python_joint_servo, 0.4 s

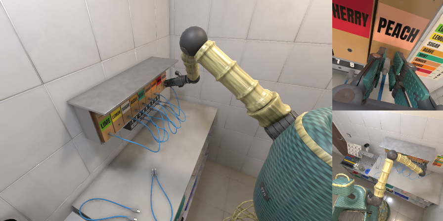R joints 129 15 -62 110 -44 69 -129, 621 -829 380, 87 -33 -37, -35 -94 0, 16. Torso joints 782. Base. Camera 502 318 919, 10 -81 -57, -99 -10 -2
arm.servo_j([2.258, 0.265, -1.089, 1.915, -0.769, 1.198, -2.256])
arm.gripper.move(0.016)
torso.move(0.782)
base.move(0.000, 0.000, 0.000)

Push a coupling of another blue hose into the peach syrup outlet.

arm.servo_j([2.258, 0.265, -1.090, 1.914, -0.771, 1.198, -2.256])
arm.gripper.move(0.000)
